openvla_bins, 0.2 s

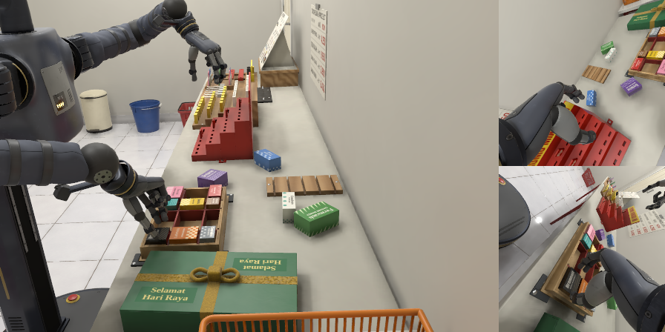R -196 125 950, 42 84 34, 2 -39 92, 50, tips 15 14 124, 24 79 125, 7 79 125, -10 43 56, -22 41 51. L -128 -262 1331, 4 92 39, -86 -16 48, 71, tips 15 -4 124, 24 -90 126, 6 -90 125, -10 -40 66, -21 -40 60. Base. Camera 535, -4 -92 -38

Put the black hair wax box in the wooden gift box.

140 107 144 130 135 142 169 128 123 128 128 131 128 128 132 128 128 128 131 127 128 131 128 128 128 128 128 128 188 128 128 128 128 128 128 128 128 128 128 128 128 128 128 128 128 128 128
